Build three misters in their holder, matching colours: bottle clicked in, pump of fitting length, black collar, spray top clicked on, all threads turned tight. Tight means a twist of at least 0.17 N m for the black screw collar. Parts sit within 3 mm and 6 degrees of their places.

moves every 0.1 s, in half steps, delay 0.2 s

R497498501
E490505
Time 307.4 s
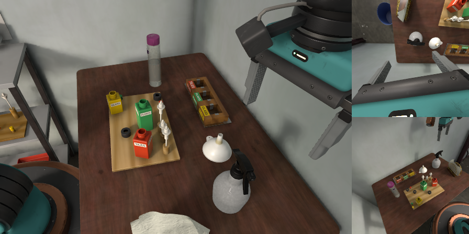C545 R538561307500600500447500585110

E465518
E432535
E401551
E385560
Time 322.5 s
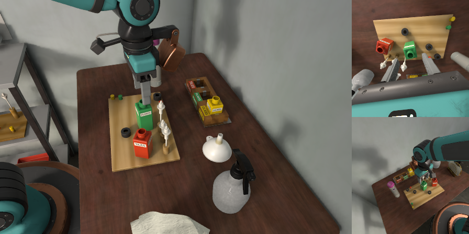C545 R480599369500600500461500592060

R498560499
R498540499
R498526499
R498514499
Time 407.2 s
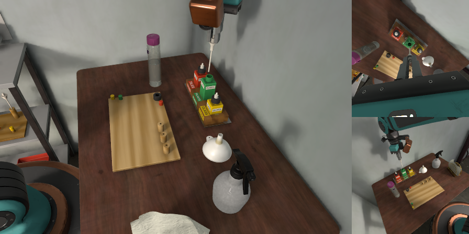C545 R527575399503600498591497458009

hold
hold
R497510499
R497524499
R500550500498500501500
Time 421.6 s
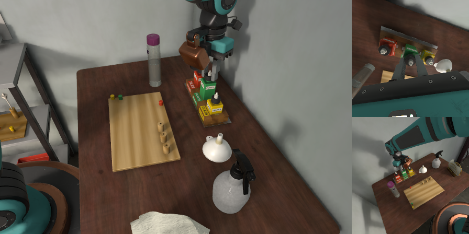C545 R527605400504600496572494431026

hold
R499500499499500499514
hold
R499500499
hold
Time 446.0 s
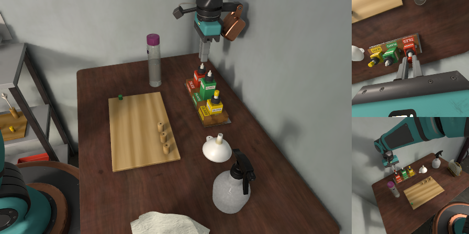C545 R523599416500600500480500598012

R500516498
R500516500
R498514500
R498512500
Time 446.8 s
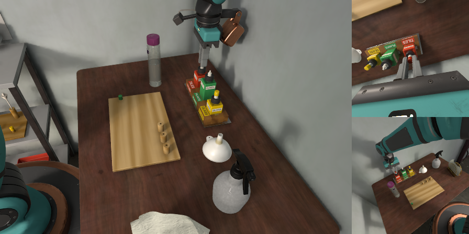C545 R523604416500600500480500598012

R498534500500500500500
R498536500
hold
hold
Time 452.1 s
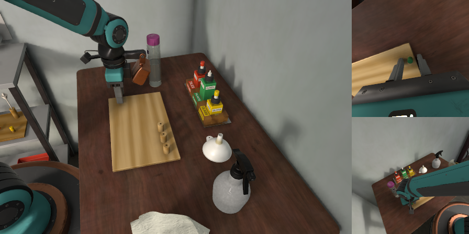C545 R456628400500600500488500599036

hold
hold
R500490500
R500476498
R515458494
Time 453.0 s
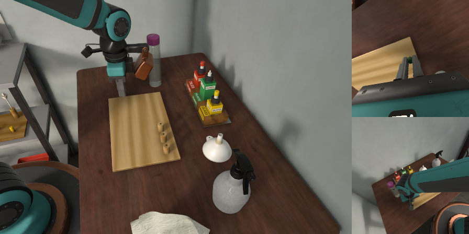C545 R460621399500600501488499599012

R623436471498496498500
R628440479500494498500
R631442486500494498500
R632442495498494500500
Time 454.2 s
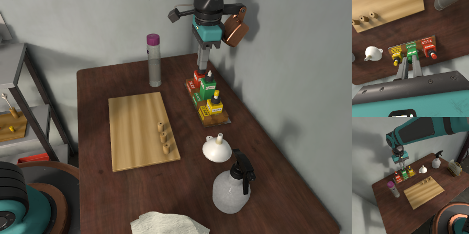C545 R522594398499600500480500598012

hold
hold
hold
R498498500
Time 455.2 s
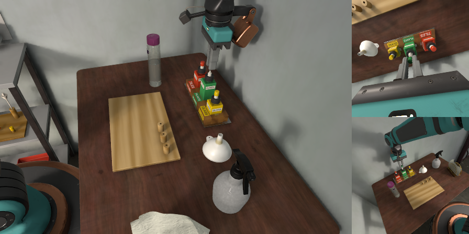C545 R527596400500600500480500598012

R498514500
R500514500
R500516500
R498522500
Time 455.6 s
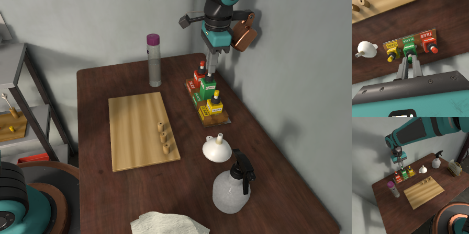C545 R527599400500600500480500598012

R498524500
R498532500
R498534500
R498536498
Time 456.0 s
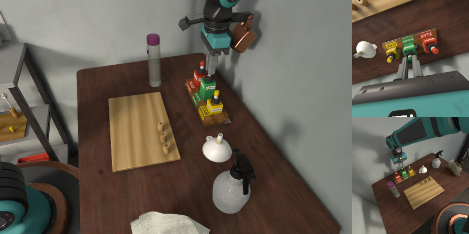C545 R527600400501600500480500598012

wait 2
R500522500
R498508500
R498502500
R498496500
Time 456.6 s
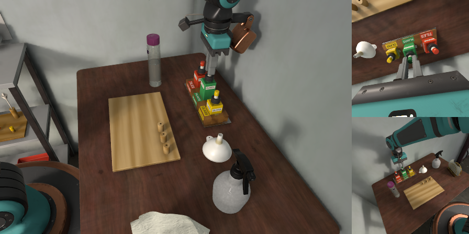C545 R527600400500600500480500598012

R498494498
hold
hold
R500494500500498500540
R500494500500498500540
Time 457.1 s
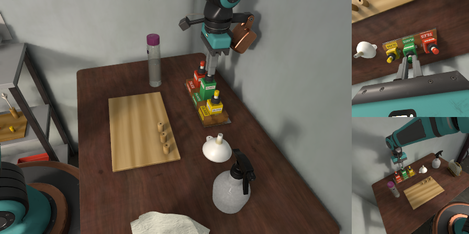C545 R527600400500600500480500598012

R498496500500500500540
R498498500500500500527
hold
hold
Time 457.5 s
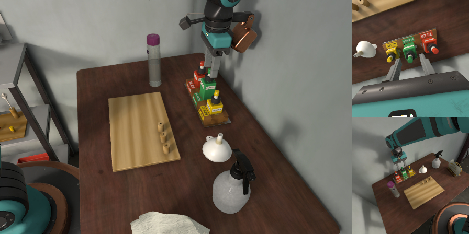C545 R527600400500600500480500598056

R498496498
R498486498
R498470498
R493444496
R486422491
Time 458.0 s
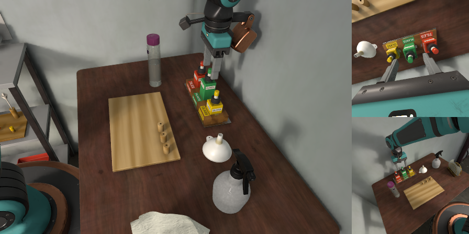C545 R527599400499600500480500598065

R480414488
R478420487
R482440490
R485460493
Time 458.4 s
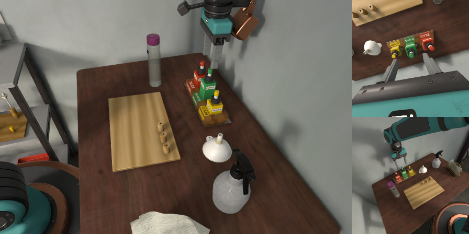C545 R526588399500600500480500598065

R491478494
hold
hold
hold
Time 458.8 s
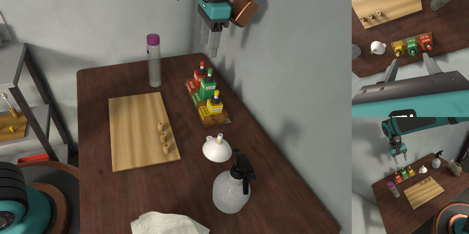C545 R523580397500600500480500598065

hold
hold
hold
hold
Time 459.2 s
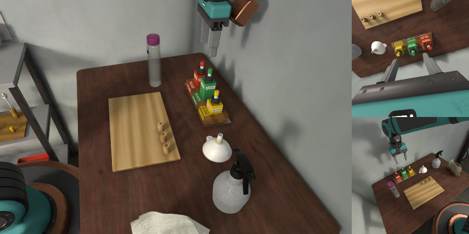C545 R523580397500600500480500598065

hold
hold
hold
hold
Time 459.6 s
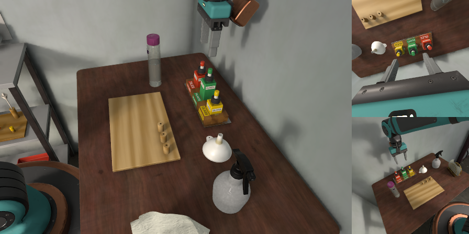C545 R523580397500600500480500598065

done
